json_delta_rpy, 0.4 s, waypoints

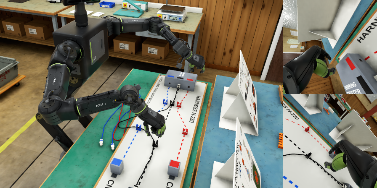R 531 -354 142, 1 -2 -100, 98 20 1, 19, tips 15 23 125, 15 71 125, 6 44 74, -10 40 66, -22 39 59. L 615 282 129, 1 53 -85, -100 1 0, 19, tips 15 -23 124, 16 -71 125, 6 -44 74, -10 -40 66, -22 -39 60. Base. Camera 723 -1132 884, -26 79 -56, 95 32 2

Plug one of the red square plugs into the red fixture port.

{"right": {"position": {"x": -37.9, "y": 67.7, "z": -5.2}, "rotation": {"roll": -2.4, "pitch": -1.4, "yaw": 29.1}, "thumb": {"thumb_x": 0.7, "thumb_y": -0.3, "thumb_z": -1.0}, "index": {"index_x": -0.3, "index_y": 0.1, "index_z": -0.1}, "middle": {"middle_x": 0.3, "middle_y": 0.4, "middle_z": -0.3}, "ring": {"ring_x": -0.1, "ring_y": -0.1, "ring_z": 0.0}, "little": {"little_x": 0.3, "little_y": 0.0, "little_z": -0.1}}, "left": {"position": {"x": -0.4, "y": -0.4, "z": 0.3}, "thumb": {"thumb_x": -0.1, "thumb_y": -0.1, "thumb_z": 0.0}, "index": {"index_x": 0.4, "index_y": -0.4, "index_z": 0.1}, "middle": {"middle_x": -0.1, "middle_y": -0.1, "middle_z": 0.2}, "ring": {"ring_x": 0.0, "ring_y": 0.0, "ring_z": 0.2}, "little": {"little_x": 0.1, "little_y": 0.0, "little_z": -0.1}}, "base": {"forward": -0.2, "left": -0.2, "turn_left": 0.0}}
